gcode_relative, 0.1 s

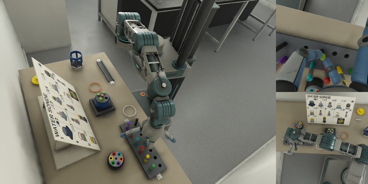R 247 513 57, 0 0 -100, 34 94 0, 10, tips 0 -13 157, 123 0 139, 0 16 157, -123 0 138. Camera 525 795 819, -32 -57 -76, -94 31 16

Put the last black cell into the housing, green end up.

G91 G1 X0.0 Y0.1 Z4.4 A0.0 B0.0 C0.0 S0.0
M100 (thumb) 0.0 2.1 -1.6
M100 (index) -2.0 0.0 1.5
M100 (middle) 0.0 -3.6 -3.0
M100 (ring) 2.4 0.0 1.4
